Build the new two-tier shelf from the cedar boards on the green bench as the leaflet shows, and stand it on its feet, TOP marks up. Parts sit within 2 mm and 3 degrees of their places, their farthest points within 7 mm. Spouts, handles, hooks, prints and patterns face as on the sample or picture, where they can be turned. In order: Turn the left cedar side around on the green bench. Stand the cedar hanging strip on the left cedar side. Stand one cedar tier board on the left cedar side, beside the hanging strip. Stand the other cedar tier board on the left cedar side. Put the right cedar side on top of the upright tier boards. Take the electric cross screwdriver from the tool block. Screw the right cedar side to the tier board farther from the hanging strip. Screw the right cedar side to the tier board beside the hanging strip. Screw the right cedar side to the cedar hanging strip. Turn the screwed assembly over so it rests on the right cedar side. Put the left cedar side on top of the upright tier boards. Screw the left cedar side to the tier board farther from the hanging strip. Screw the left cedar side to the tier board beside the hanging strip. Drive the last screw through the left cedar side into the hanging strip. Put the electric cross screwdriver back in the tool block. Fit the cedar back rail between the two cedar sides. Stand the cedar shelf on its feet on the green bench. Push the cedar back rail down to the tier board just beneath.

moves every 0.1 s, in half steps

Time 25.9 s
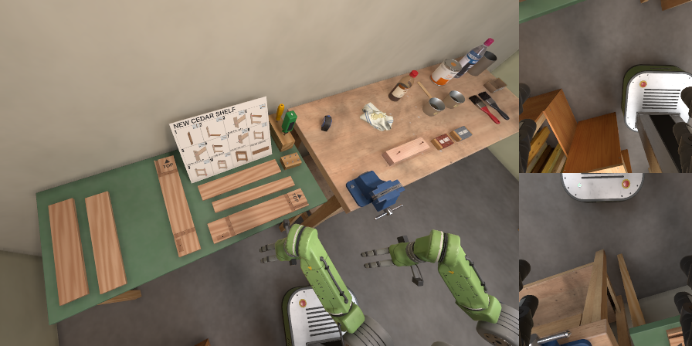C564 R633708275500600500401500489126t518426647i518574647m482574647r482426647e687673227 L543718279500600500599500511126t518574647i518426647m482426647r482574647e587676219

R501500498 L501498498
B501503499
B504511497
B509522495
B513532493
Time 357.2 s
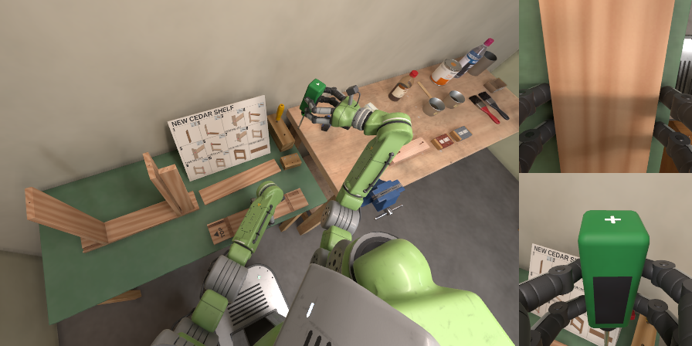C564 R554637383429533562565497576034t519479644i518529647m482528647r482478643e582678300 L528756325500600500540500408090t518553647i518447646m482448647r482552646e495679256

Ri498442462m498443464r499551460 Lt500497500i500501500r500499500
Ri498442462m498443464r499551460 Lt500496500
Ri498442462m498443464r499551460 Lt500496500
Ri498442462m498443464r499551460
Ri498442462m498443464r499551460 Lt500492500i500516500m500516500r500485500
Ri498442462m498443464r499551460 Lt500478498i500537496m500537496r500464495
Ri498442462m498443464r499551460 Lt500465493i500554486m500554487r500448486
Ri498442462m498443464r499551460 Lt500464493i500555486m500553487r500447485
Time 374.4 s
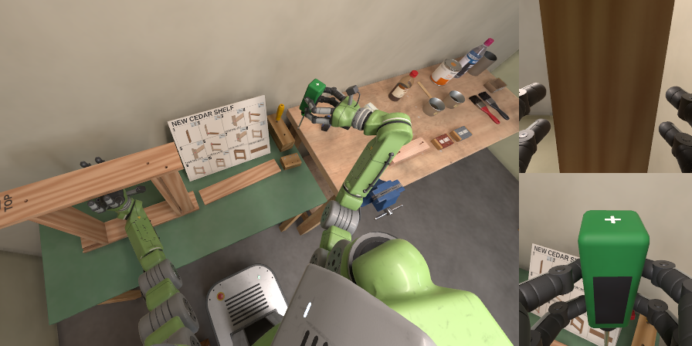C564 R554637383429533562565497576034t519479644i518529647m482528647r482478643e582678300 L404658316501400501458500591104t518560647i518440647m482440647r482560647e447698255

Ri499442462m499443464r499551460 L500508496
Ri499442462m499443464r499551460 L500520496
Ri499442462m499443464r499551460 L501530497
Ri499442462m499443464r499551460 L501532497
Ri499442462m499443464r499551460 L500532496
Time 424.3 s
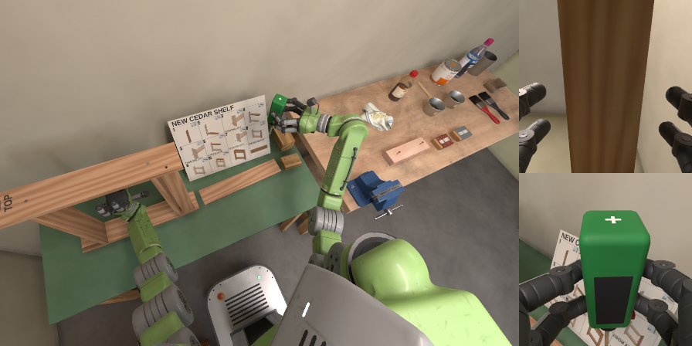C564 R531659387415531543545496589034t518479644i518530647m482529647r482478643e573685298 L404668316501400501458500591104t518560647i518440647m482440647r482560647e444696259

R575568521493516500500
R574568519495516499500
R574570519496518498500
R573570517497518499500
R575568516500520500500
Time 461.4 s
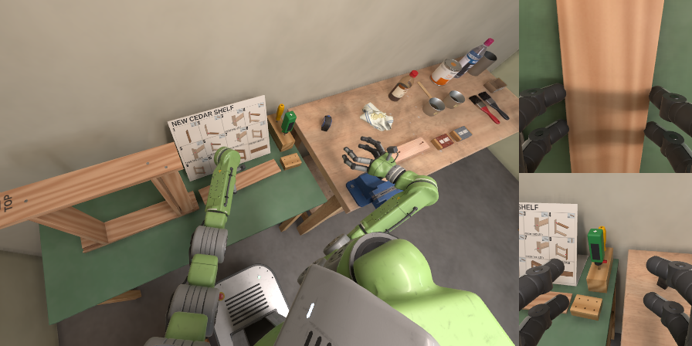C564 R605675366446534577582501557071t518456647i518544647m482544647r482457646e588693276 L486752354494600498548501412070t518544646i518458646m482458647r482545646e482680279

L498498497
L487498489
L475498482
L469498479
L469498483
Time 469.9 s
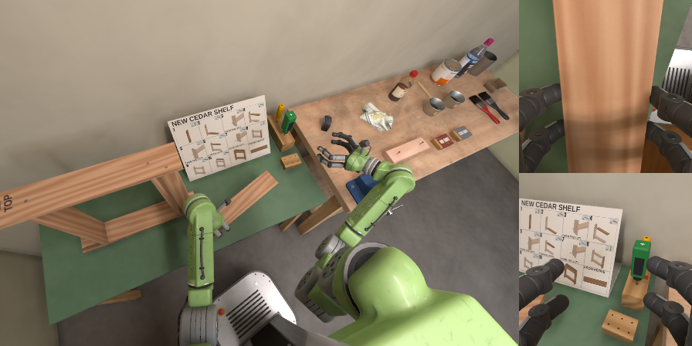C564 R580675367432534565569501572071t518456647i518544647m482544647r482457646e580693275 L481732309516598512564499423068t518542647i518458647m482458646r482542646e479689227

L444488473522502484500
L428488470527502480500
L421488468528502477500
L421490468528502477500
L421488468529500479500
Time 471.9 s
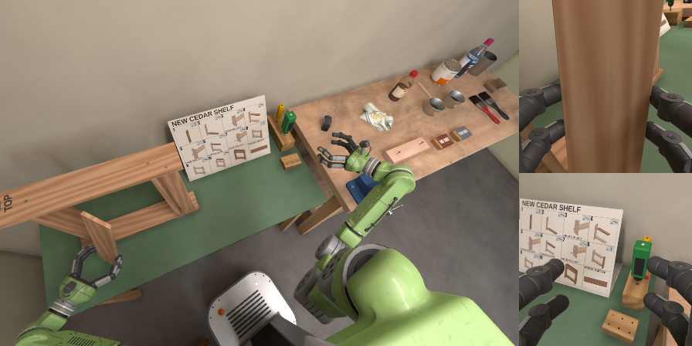C564 R580675367432534565569501572071t518456647i518544647m482544647r482457646e580693275 L395718276535525590589521460068t518542646i518458646m482458647r482542646e448696202

L411484459518468491500
L411484459518468491500
L411484459518470490500
L410482462518470490500
L410484462518468491500
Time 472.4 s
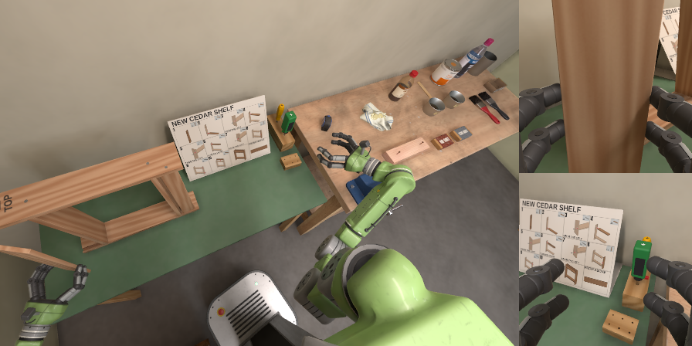C564 R580675367432534565569501572071t518456647i518544647m482544647r482457646e580693275 L367713264507505600598517492068t518542646i518458646m482458647r482542646e439694198

L411486464518468491500
L415488469518468490500
L419494482515468488500
L434510513508468487500
L450528543503466484500
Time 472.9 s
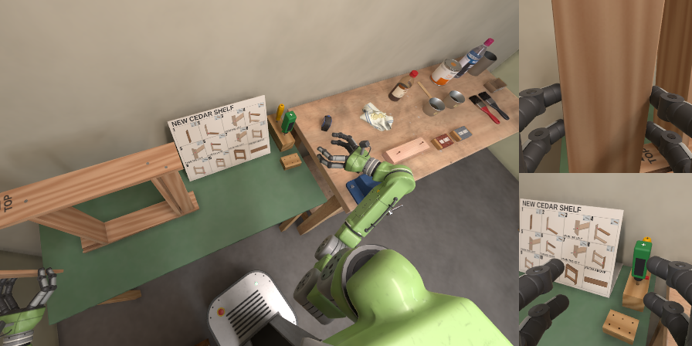C564 R579675367432534565569501572071t518456647i518544647m482544647r482457646e580693275 L345713261478493597597505522068t518542646i518458646m482458647r482542646e432692196

L468542566498466484500
L482548576497470484500
L498540566498478488500
L512528551497484492500
L522518533499492496500
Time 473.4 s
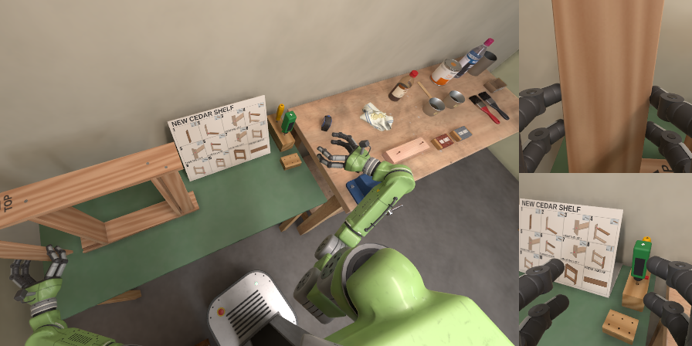C564 R580675367432534565569501572071t518456647i518544647m482544647r482457646e580693275 L341723276458498591591495542068t518542646i518458646m482458647r482542646e438696204

L528508518
L520502508
hold
hold
hold
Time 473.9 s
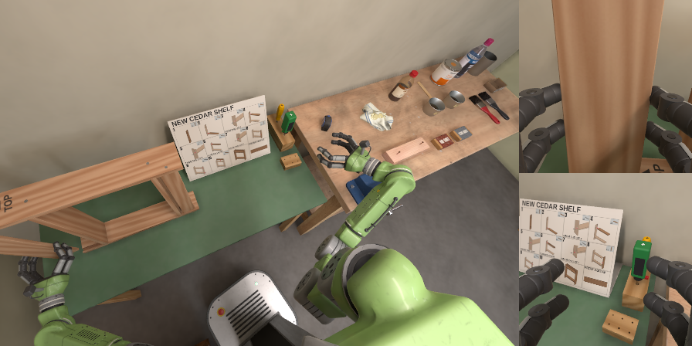C564 R580675367432534565569501572071t518456647i518544647m482544647r482457646e580693275 L344724278457498590590495542068t518542646i518458646m482458647r482542646e441698204

hold
hold
L504496501
hold
hold
hold
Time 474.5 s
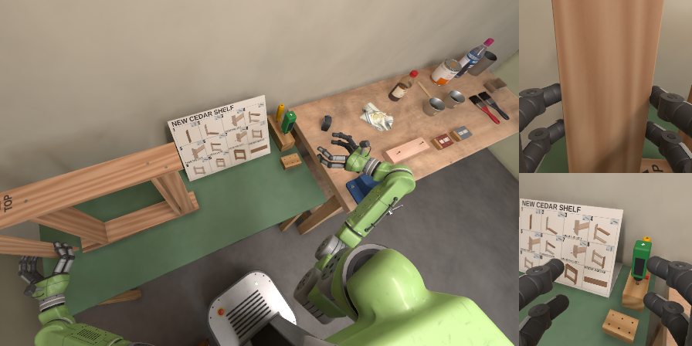C564 R580675367432534565569501572071t518456647i518544647m482544647r482457646e580693275 L345724278458498591590495542068t518542646i518458646m482458647r482542646e442698204

Re497492497 L510502499497500499500e504490501
L517506500496500499500
L517510500496500499500
L511514500
L506506500
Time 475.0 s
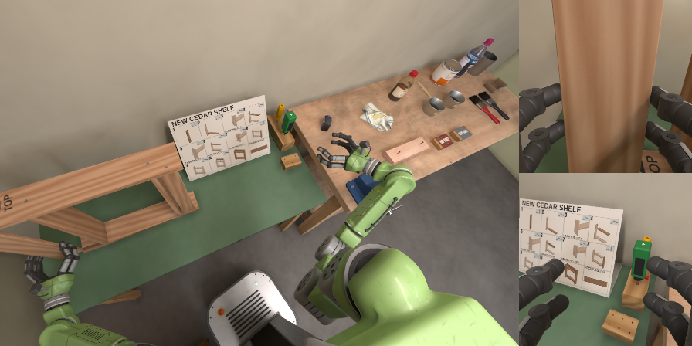C564 R580675367432534565569501572071t518456647i518544647m482544647r482457646e580692275 L347726278458501591590496542068t518542646i518458646m482458647r482542646e444698204

hold
hold
hold
L500500500502500499500
L500502500
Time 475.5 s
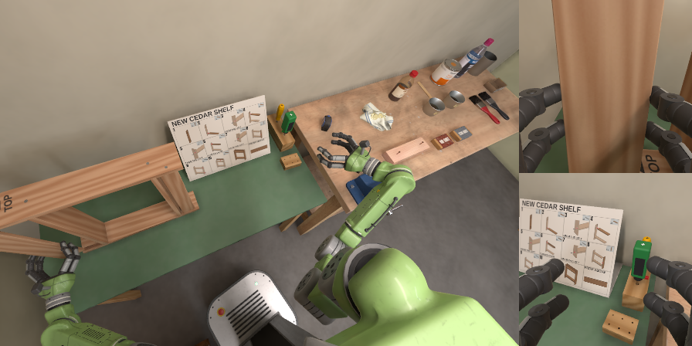C564 R580675367432534565569501572071t518456647i518544647m482544647r482457646e580692275 L347727278457500591590495542068t518542646i518458646m482458647r482542646e444698204

L500504500
L501502497
L501502497
L501504497
hold
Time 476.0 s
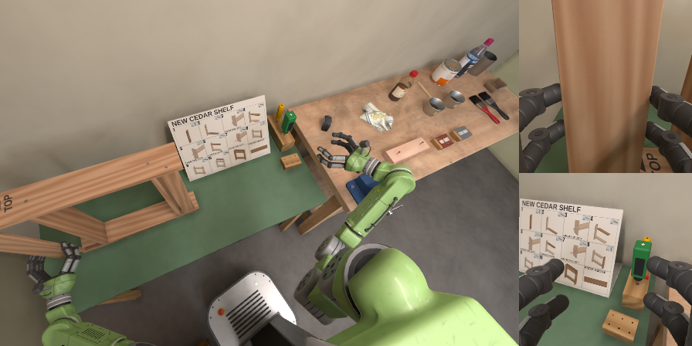C564 R580675367432534565569501572071t518456647i518544647m482544647r482457646e580692275 L347728278457500591590495542068t518542646i518458646m482458647r482542646e443698204

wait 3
L503504497
L503506497
L503506497
L504508499
L502510499
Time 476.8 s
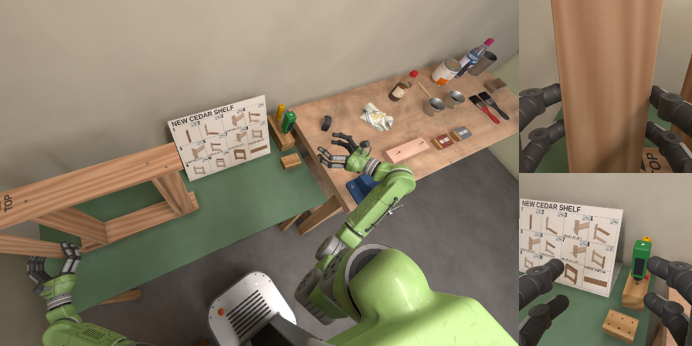C564 R580675367432534565569501572071t518456647i518544647m482544647r482457646e580692275 L347728278457500590590495543068t518542646i518458646m482458647r482543646e443698204

hold
hold
hold
L504502499
L504498499
L502496499
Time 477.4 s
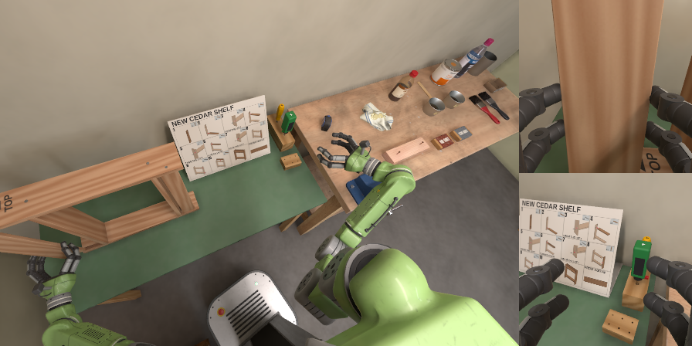C564 R580675367432534565569501572071t518456647i518544647m482544647r482457646e580692275 L347728278457500590590495543068t518542646i518458646m482458646r482542646e443698204

L500498500
L500500500
L502502499
L502504499
L502506499
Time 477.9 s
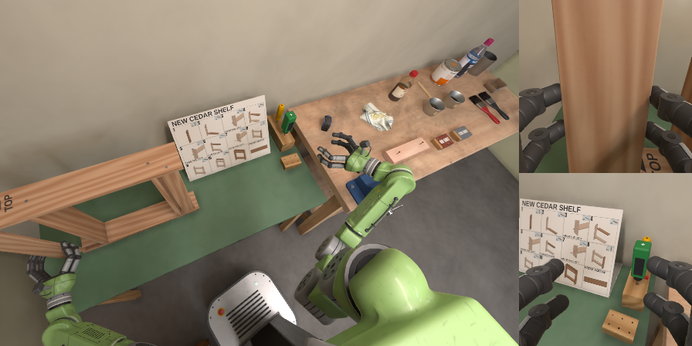C564 R580675367432534565569501572071t518456647i518544647m482544647r482457646e580692275 L347728279457500591590495542068t518542646i518458646m482458646r482543646e442698205

hold
hold
L503500497
L503494497
L501492497
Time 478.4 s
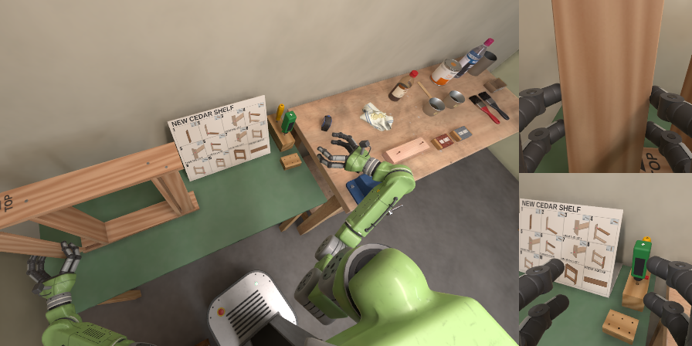C564 R580675367432534565569501572071t518456647i518544647m482544647r482457646e580692275 L347728279458501591590495542068t518542646i518458646m482458646r482542646e443698205

hold
L501492497
hold
hold
hold
L501500502
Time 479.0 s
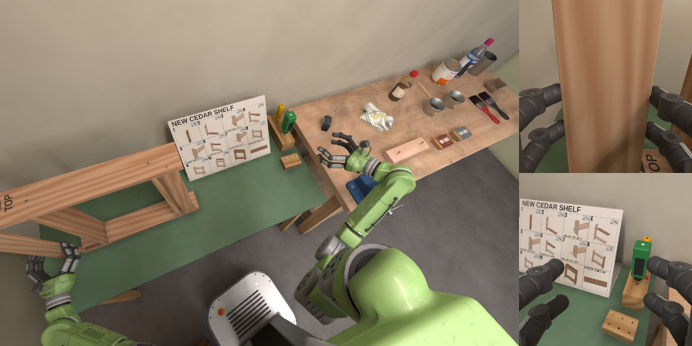C564 R580675367432534565569501572071t518456647i518544647m482544647r482457646e580692275 L347727279458500591590495542068t518542646i518458646m482458646r482542646e443698204

hold
L502500499
hold
L502500499
hold
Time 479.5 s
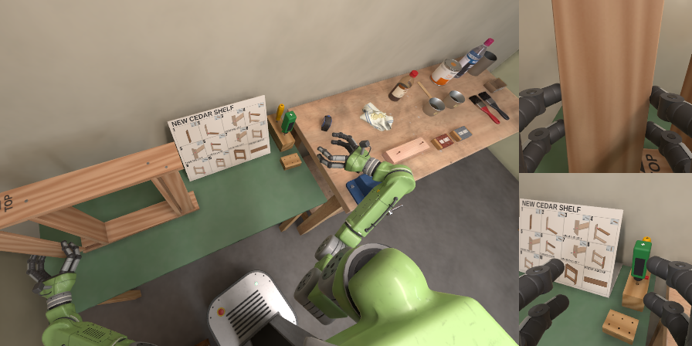C564 R580675367432534565569501572071t518456647i518544647m482544647r482457646e580692275 L348728279458500591590495542068t518542646i518458646m482458646r482542646e443698205

hold
L501498497
hold
hold
hold
L503498497
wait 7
L500498500
hold
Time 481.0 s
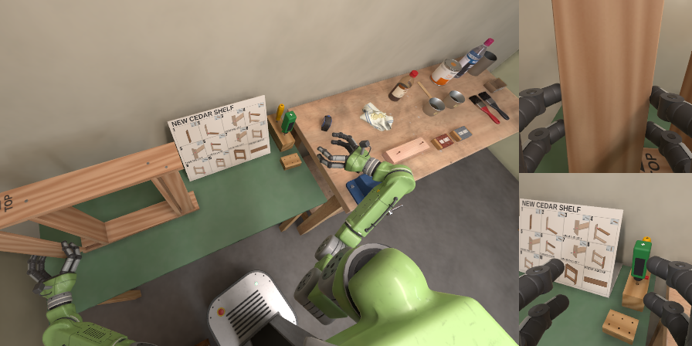C564 R580675367432534565569501572071t518456647i518544647m482544647r482457646e580692275 L348728279458500591590495542068t518542646i518458646m482458646r482542646e443698205

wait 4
L501498497
L501500497
L501502497
hold
hold
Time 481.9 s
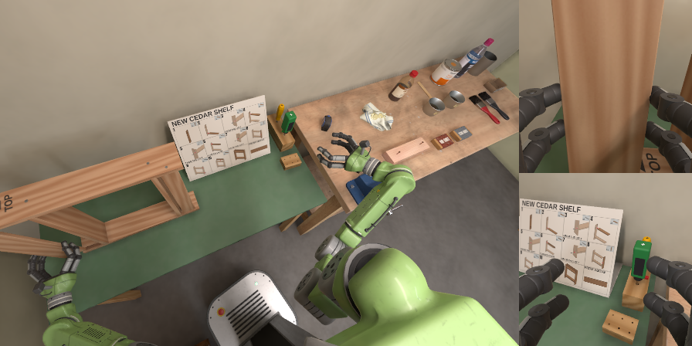C564 R580675367432534565569501572071t518456647i518544647m482544647r482457646e580692275 L348728279457500591590495542068t518542646i518458646m482458646r482543646e443698205

L502504499
L502506499
L502508499
L504510499
L504510499
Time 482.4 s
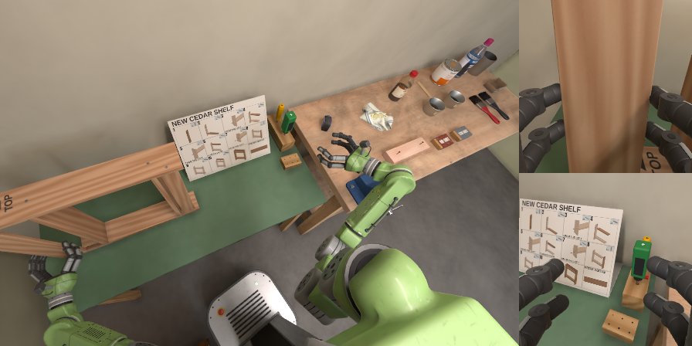C564 R580675367432534565569501572071t518456647i518544647m482544647r482457646e580692275 L347729279457500590590495543068t518542646i518458646m482458646r482543646e442698205

L504510499
Li500535492m500535492r500465491
hold
hold
L504504499498502501500
L504504499499502503500
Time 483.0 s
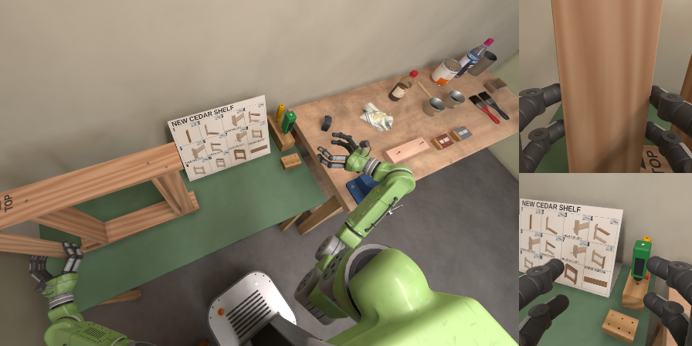C564 R580675367432534565569501572071t518456647i518544647m482544647r482457646e580692275 L348730279458500591591495542068t518542646i518458646m482458647r482542646e442698205

L506502498499502504500
L508500497499500504500
L508500497498500505500
L506498500498500505500
L504500501
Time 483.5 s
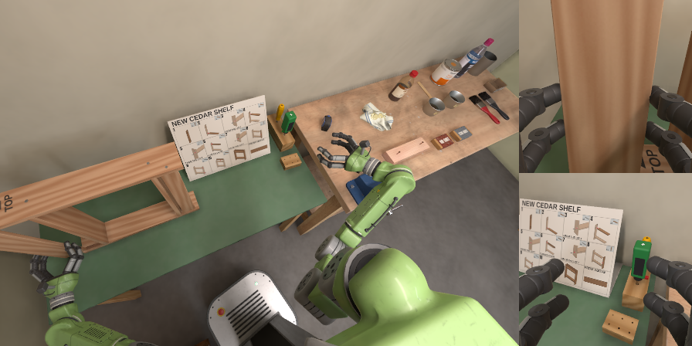C564 R580675367432534565569501572071t518456647i518544647m482544647r482457646e580692275 L348729279458499591591498542068t518542646i518458646m482458647r482542646e443698205

hold
hold
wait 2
L503498501496500501500
hold
L501498502496500501500
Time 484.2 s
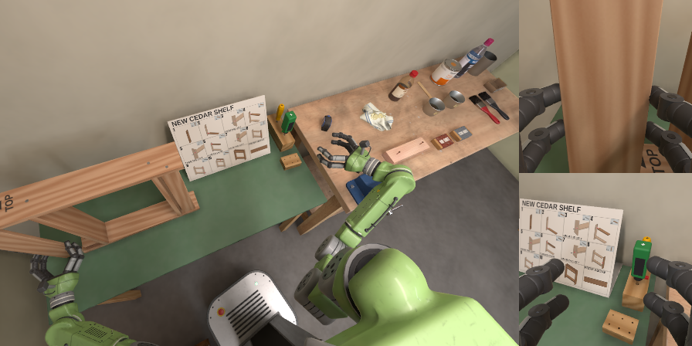C564 R580675367432534565569501572071t518456647i518544647m482544647r482457646e580692275 L349729279458500591591499542068t518542646i518457646m482458647r482542646e443698205

L501498504496500499500
L499498503496500499500
hold
L501500502
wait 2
L502498499499500503500
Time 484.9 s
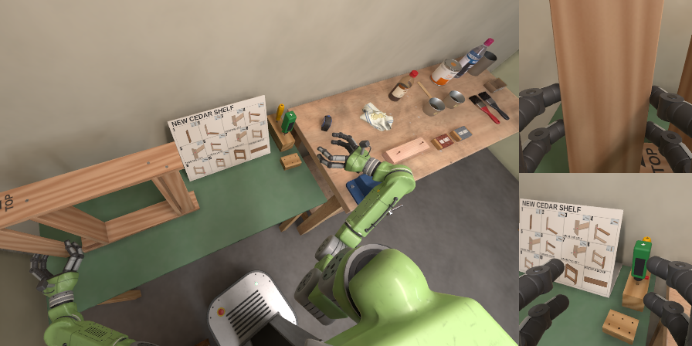C564 R580675367432534565569501572071t518456647i518544647m482544647r482457646e580692275 L349729280458502591591499542068t518542646i518457646m482458647r482542646e443698205

L503498497501500504500
hold
L504496499
hold
hold
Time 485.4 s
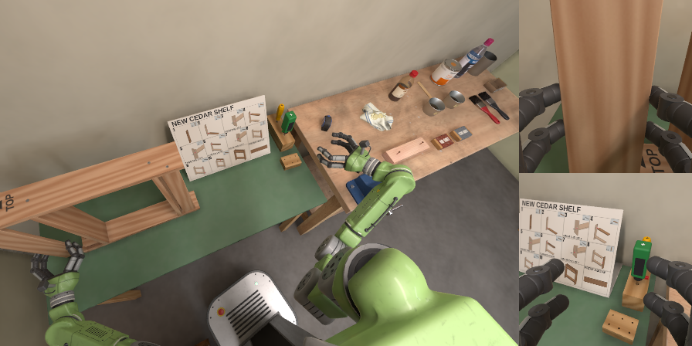C564 R580675367432534565569501572071t518456647i518544647m482544647r482457646e580692275 L349729280458501591591499542068t518542646i518457646m482458647r482542646e444698205

hold
Lt500488499i500519498m500518498r500481497
Lt500499500i500500501m500500501r500499500
Lt500501500i500499500m500499500r500501500
Lt500502500i500499500m500499500r500501500
L499498498t500502500i500499500m500499500r500502500
Lt500503500i500498500m500498500r500502500
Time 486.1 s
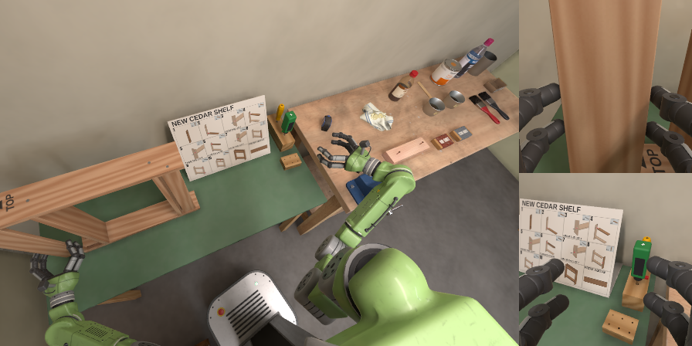C564 R580675367432534565569501572071t518456647i518544647m482544647r482457646e580692275 L349729280458501591591500542074t518545646i518454647m482455647r482545646e444698205

Lt500508500i500492500m500492500r500508500
Li500494499m500493499
Lt500505500r500505500
Li500499500
hold
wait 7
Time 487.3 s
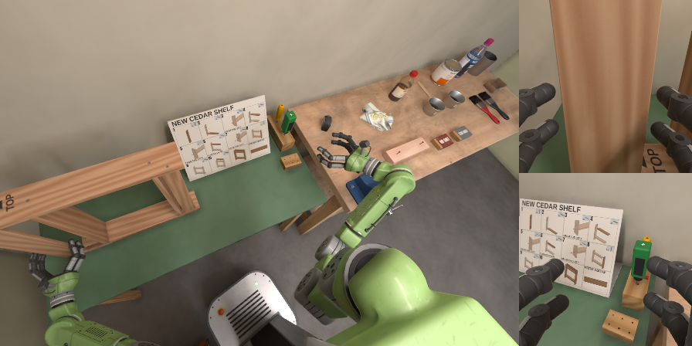C564 R580675367432534565569501572071t518456647i518544647m482544647r482457646e580692275 L349729280458501591591500542088t518552647i518448647m482448646r482552646e444698205

L507498485
L513498472
L518498466
L517498469
L508498480
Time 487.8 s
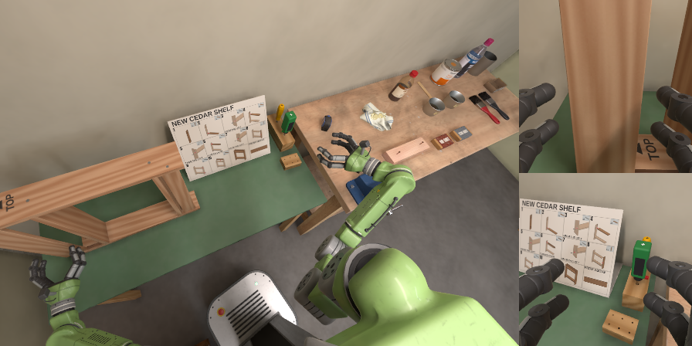C564 R580675367432534565569501572071t518456647i518544647m482544647r482457646e580692275 L352729274458501591591500542088t518552647i518448647m482448646r482552646e448700202

hold
hold
hold
L518488491501502504500t500496500i500502500m500504500r500496500
L535476485501502510500t500490500i500508500m500509500r500491500
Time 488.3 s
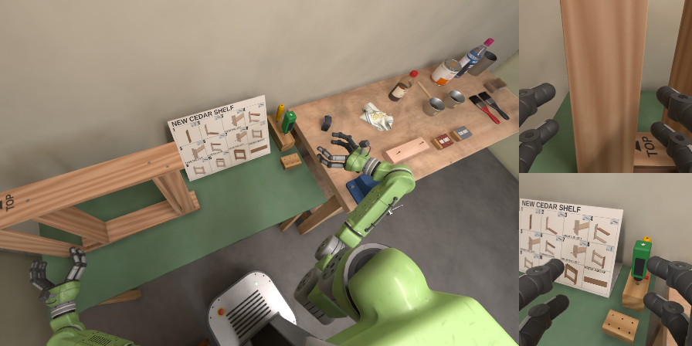C564 R580675367432534565569501572071t518456647i518544647m482544647r482457646e580692275 L352729273458501591591500542088t518552647i518448647m482448646r482552646e450701201

L546466486502502512500t500488500i500511500m500513500r500487500
L550458493502502512500t500491500i500512500m500513500r500487500
L552456503501500510500t500495500i500512500m500513500r500488500
L551454512503500508500t500497500i500512500m500512500r500489500
L547454519503500503500t500493500i500506500m500505500r500495500
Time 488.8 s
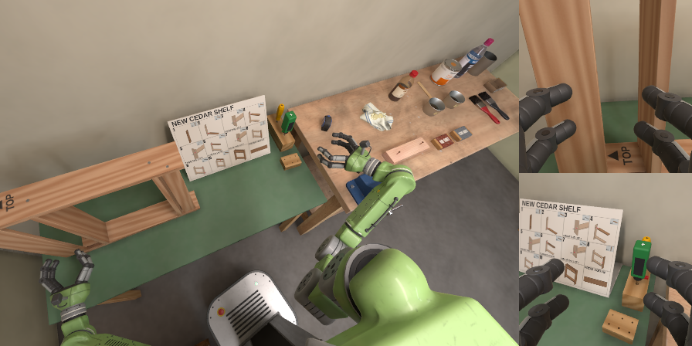C564 R580675367432534565569501572071t518456647i518544647m482544647r482457646e580692275 L365719272459497591591508541060t518539647i518463647m482465646r482535646e465703199

L543458527501500497500t500490500i500505500m500505500r500495500
L542460534500500494500t500495500i500504500
L540462537501498491500t500496500
L535468534500498489500t500494499i500510498m500509499r500491499
L527476529500498489500t500498500i500501500m500500501r500499500
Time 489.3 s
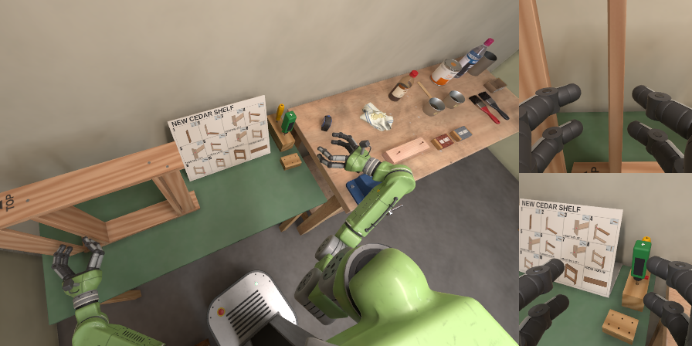C564 R580675367432534565569501572071t518456647i518544647m482544647r482457646e580692275 L377708282458499591591503542041t518529647i518472647m482472646r482528646e475701197

L514486516500500494500m500499500
hold
Lm500498500
hold
hold
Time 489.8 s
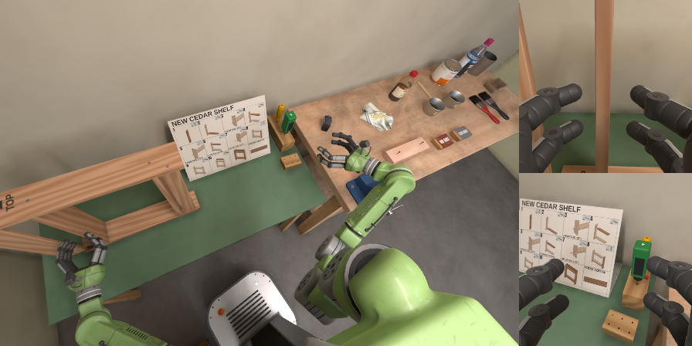C564 R580675367432534565569501572071t518456647i518544647m482544647r482457646e580692275 L379706284458500591591500542041t518529647i518471647m482471646r482528646e476701197

hold
L501500497
L499502498
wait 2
L501498496
hold
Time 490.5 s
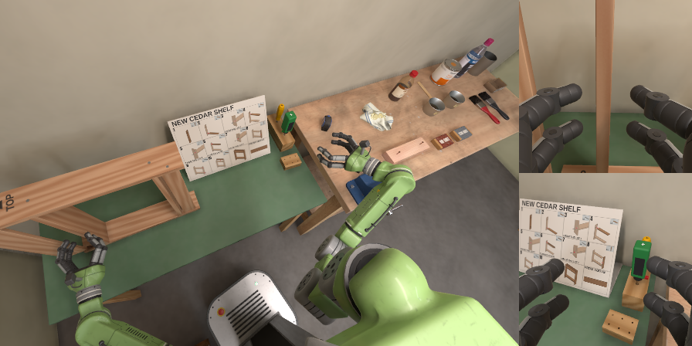C564 R580675367432534565569501572071t518456647i518544647m482544647r482457646e580692275 L379706284458500591591501542041t518529647i518471647m482471647r482528646e476701197

R509498497 L494498508
R526498495 L485500531
R538498495 L477498544
R545498495 L477500548
R547500496 L479500543499500498500
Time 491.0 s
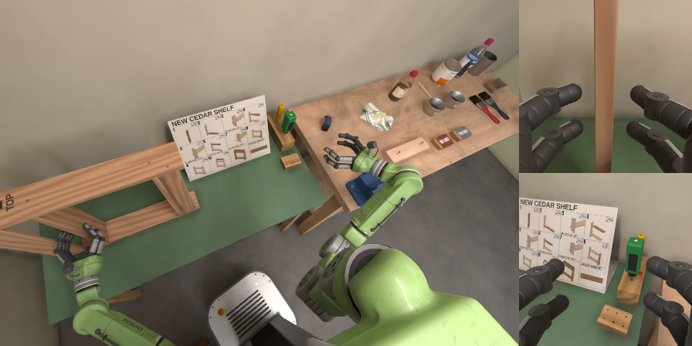C564 R586675367432534565569501572071t518456647i518544647m482544647r482457646e584690276 L375706291458500591591501542041t518529647i518471647m482471647r482528646e470701201

R549500495 L482498534
R547498494 L488498519
R540498494 L496498506
R530498494
L501498497
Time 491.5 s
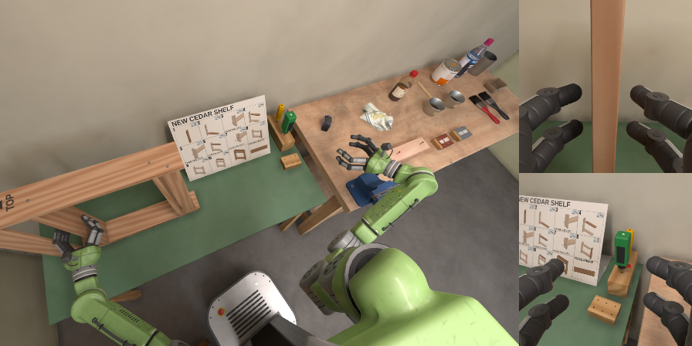C564 R598675366432534565569501572071t518456647i518544647m482544647r482457646e590688278 L372706298458501591591500542041t518529647i518471647m482471647r482528646e466700204

hold
hold
hold
hold
hold
R503500497 L501498496
